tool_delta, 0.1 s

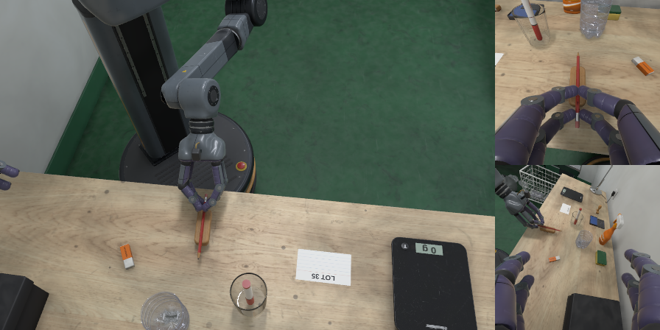R -523 646 341, 73 65 -22, 0 -32 -95, 151, tips 22 -87 176, 22 87 176, -22 87 176, -22 -87 176. L -173 925 488, -5 72 -69, -100 0 6, 0, tips 22 9 176, 22 -8 176, -22 -11 176, -22 12 176. Camera 981, -6 84 54, 100 7 0

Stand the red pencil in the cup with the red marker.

R500500500 L500500500500500500500t500499499i500504498m500507498r500493498
